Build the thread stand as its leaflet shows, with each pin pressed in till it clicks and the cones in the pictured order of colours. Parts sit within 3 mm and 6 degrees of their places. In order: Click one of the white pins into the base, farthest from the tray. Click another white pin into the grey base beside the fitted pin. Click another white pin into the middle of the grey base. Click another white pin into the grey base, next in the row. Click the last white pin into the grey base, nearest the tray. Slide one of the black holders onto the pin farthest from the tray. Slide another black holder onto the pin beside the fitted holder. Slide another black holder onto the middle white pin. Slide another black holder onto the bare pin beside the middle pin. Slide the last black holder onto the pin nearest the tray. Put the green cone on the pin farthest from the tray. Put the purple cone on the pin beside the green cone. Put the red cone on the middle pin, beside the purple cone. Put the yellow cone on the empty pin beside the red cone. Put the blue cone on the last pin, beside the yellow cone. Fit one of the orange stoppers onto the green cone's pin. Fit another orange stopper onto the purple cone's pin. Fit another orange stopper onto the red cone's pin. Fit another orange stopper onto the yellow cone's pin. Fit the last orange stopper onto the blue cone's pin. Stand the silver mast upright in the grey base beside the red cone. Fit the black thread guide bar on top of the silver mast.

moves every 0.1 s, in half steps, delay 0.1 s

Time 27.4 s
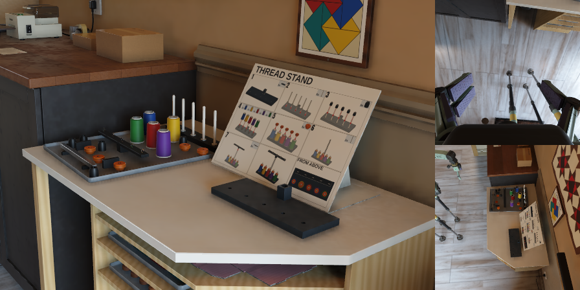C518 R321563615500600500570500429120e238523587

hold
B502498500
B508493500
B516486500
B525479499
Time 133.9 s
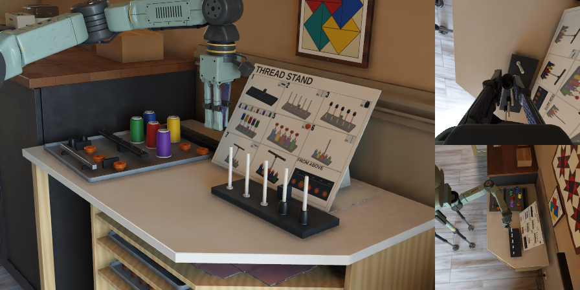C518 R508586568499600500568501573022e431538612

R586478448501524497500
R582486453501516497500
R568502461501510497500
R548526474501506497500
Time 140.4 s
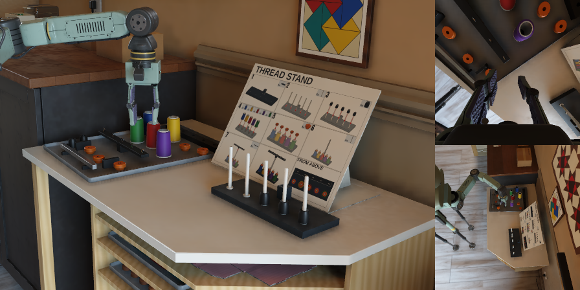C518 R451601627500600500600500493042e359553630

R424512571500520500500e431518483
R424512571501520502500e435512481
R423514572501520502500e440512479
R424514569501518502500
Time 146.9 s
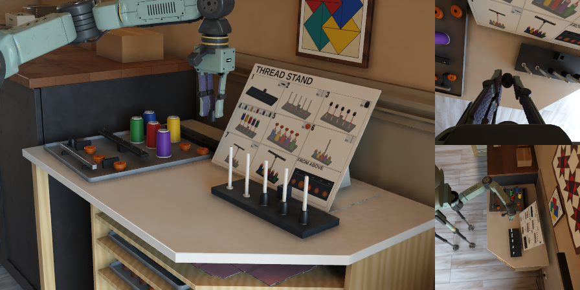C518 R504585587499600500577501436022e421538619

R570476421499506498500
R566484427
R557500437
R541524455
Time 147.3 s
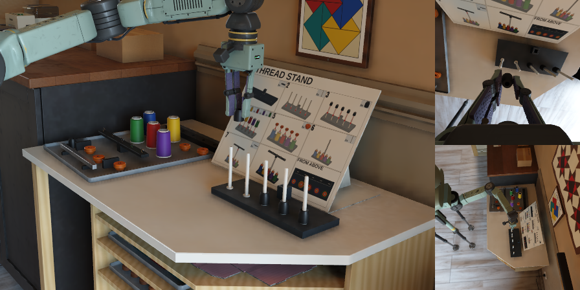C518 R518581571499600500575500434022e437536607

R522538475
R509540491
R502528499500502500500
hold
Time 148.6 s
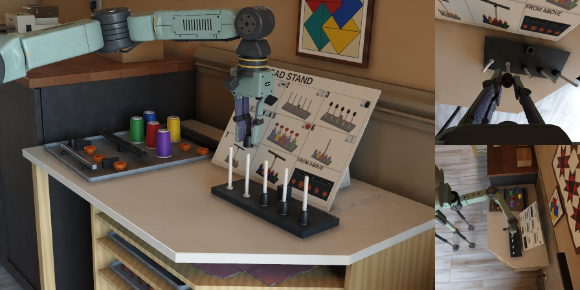C518 R521596567499600500575500433022e440543606

R500530500
R500544500
R499558498
R500566500
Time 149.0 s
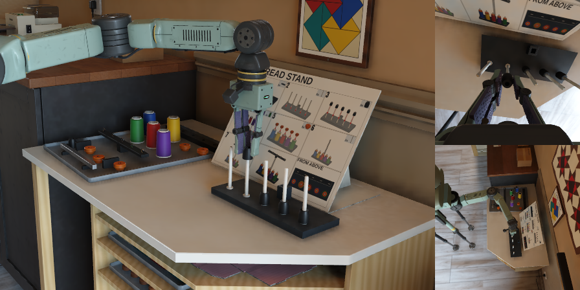C518 R521604567499600500575501433022e440548607

R500570500
R500562500
R500550500
R500538500
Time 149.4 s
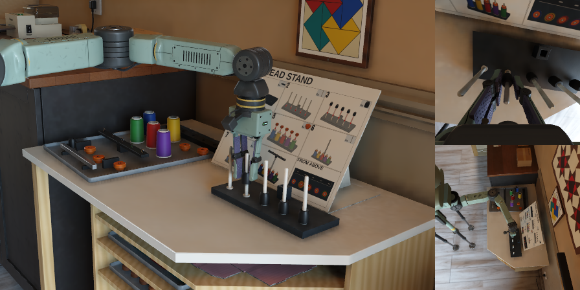C518 R521619567500600500575500433022e440555607

R500526500
R500514500
hold
hold
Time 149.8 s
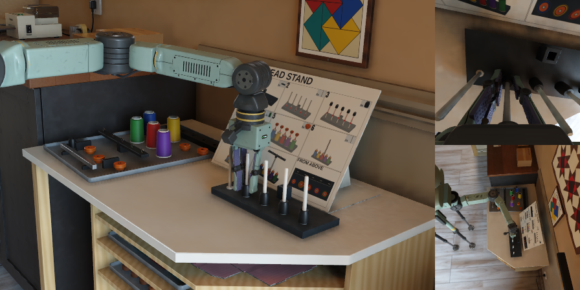C518 R521623567500600500575500433022e440556607

hold
R498502501500500500500
hold
hold
R500502500500500500520
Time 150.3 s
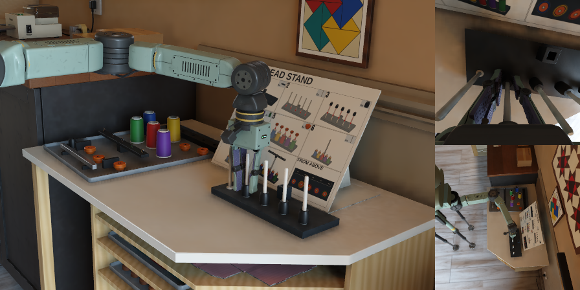C518 R521623567500600500575500433022e440556607

hold
hold
hold
hold
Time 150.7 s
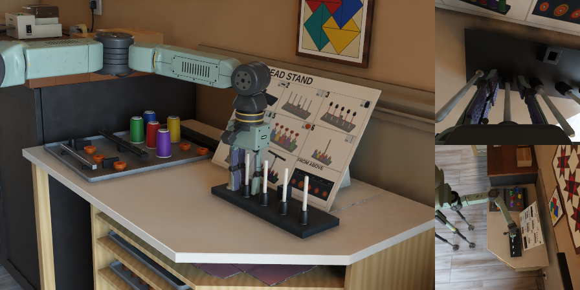C518 R521624567500600500575500433042e440557607

hold
R500486500
R500462500
R498434501500498500500
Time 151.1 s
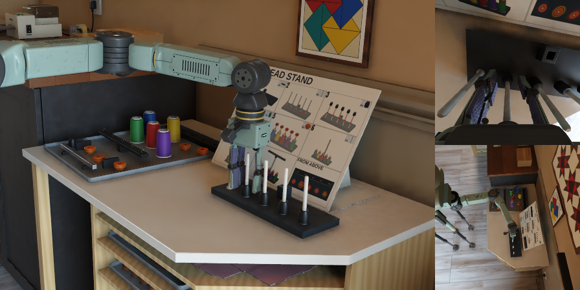C518 R521620567500600500575500433042e440555607

R496410502
R494396505501496502500
R491396509501494502500
R484394514500492500500
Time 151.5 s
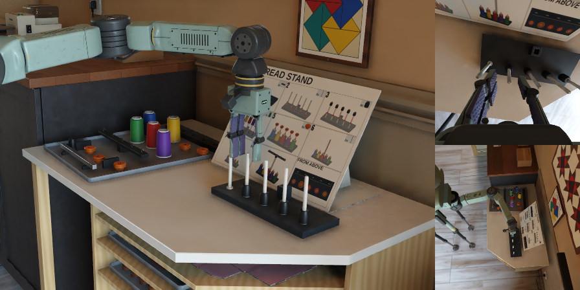C518 R519598568500600500577500436042e438543607

R477396517498490501500e480458509
R469402523498488501500
R460418533501488502500
R448440541501488502500
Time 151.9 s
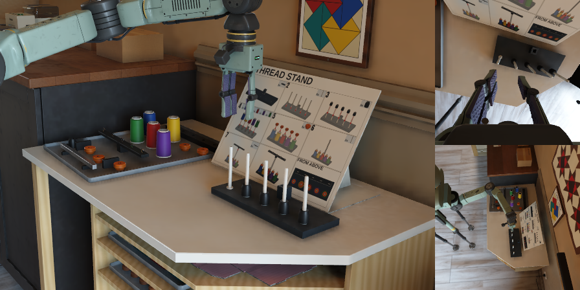C518 R512577573500600500582500443042e432534610

R440462547500488500500
R432486554500488500500
R425508562499488503500
R421522564499486503500
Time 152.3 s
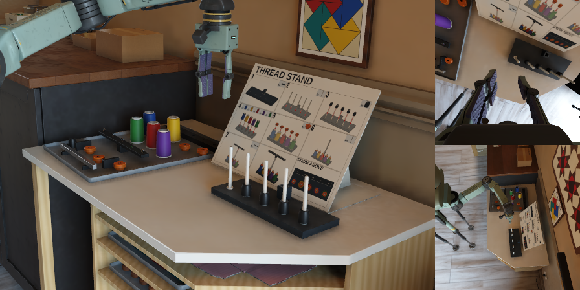C518 R497573585501600500587500450042e416532620

R419530565501486502500e404492536
R417532565501486502500e398488530
R416532566498486501500e396500527
R417532565498486501500e401514523
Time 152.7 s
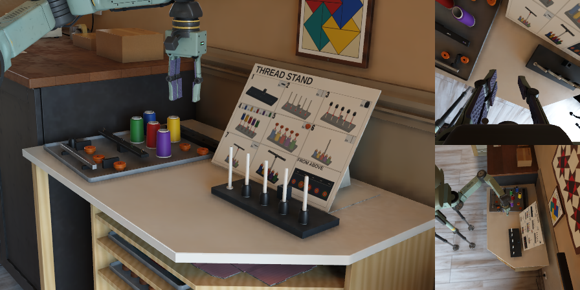C518 R479579599501600500592499460042e394532627

R416532566499486503500e403520517
R417530565501486502500e406524511
R416530566501486502500
R419530565500486500500
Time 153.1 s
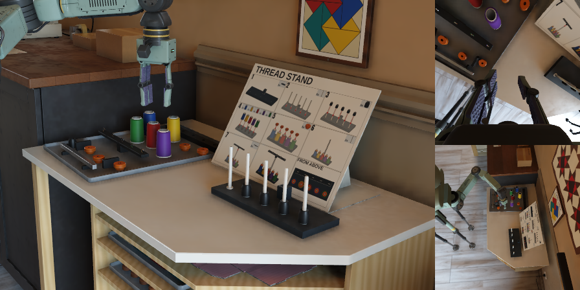C518 R461586613500600500595500470042e372537629

R416532568500486500500
R417530565501486502500
R417530565501486502500
R417530564499488503500
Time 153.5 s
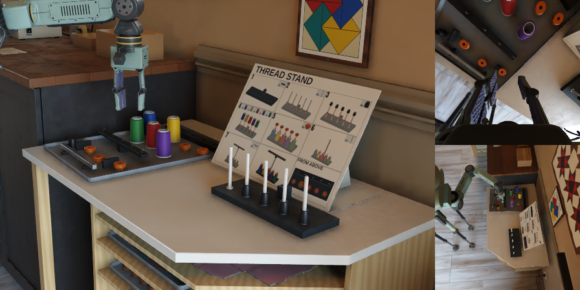C518 R442593628501600500598499481042e352542627

R418530563499486503500
R419530565500486500500
R419530565502488499500
R416530566501488502500
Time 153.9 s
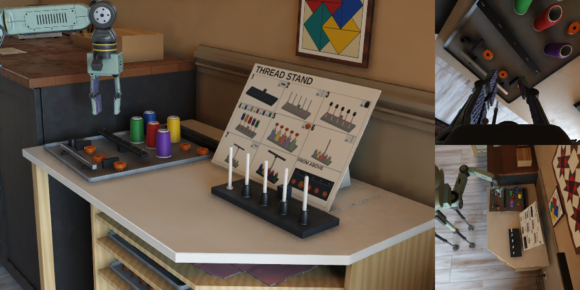C518 R423600642501600500600499491042e336547621

R417530565501488502500
R419534565501490502500
R420538562500494500500
R435542551500496500500
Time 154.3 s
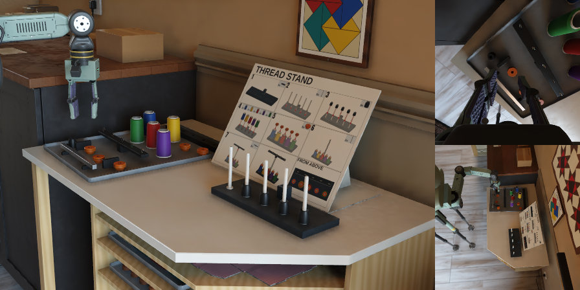C518 R405608656500600499600500498042e325552615

R452550539
R471550524503498501500
R489542509
R498528501
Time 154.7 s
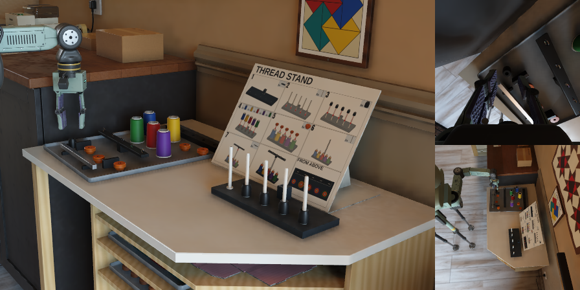C518 R398618662500600500600500499042e322556613

hold
hold
hold
hold
hold
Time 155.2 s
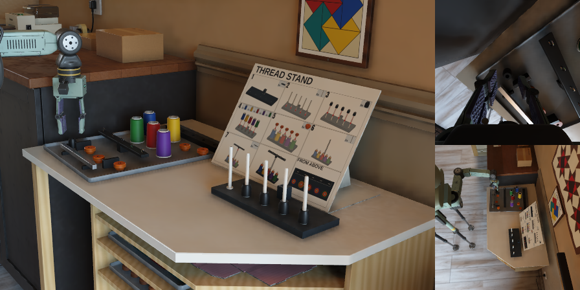C518 R398619662500600500600500499042e322557613

R500512500500492500494
R500522500500486500500
R500526500500488500500
R500526500500494500500
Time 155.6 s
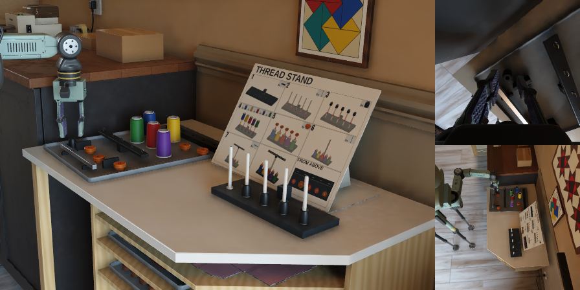C518 R398623662500600500600500506036e322559613

R500526500
R500522500
R500512500
hold
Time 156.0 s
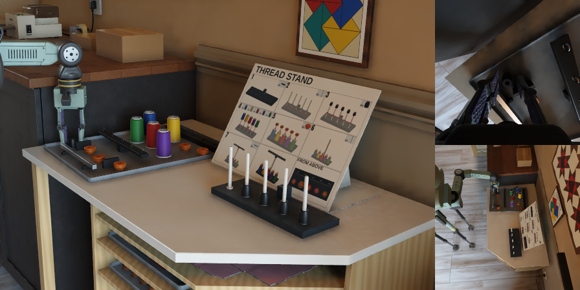C518 R398627662500600500600500507036e323561613

hold
hold
hold
R500500500500498500464
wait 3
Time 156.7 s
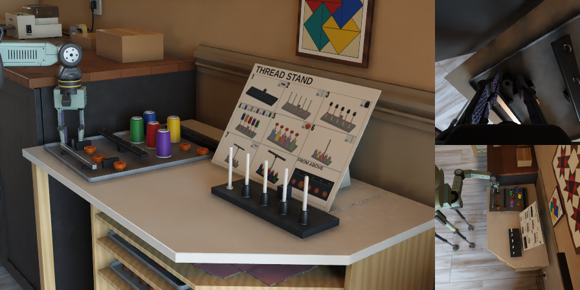C518 R398627662500600500600500508028e323561613

hold
hold
hold
hold
